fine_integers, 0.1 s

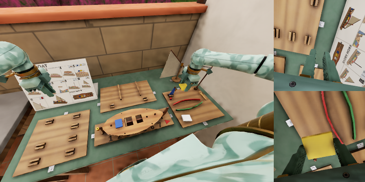R 397 -501 126, 0 -1 -100, -94 34 -1, 57. L 601 253 200, 0 0 -100, 99 -16 0, 16. Base. Head -24 49. Camera 134 -32 568, 60 -27 -75, -41 -91 0
39712,-50105,12636,17981,-25714,151,5697,60137,25292,20000,-23929,-20302,-17,1596,0,0,0,-4206,8498

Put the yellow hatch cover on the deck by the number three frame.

39086,-45008,13286,18358,-25536,75,4705,60122,25294,20017,-23932,-20306,-18,1596,2,12,0,-4200,8498
